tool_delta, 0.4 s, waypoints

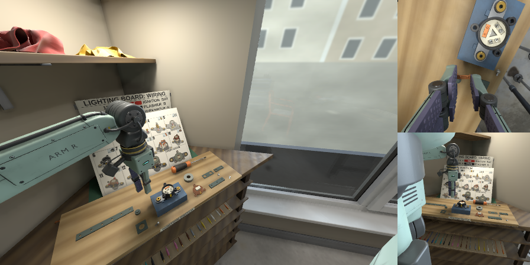R -178 361 304, 0 100 0, 81 0 -59, 17. Base. Camera 484, 0 47 88, 100 0 0

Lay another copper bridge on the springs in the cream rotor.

R540545502499500478499 B500500500
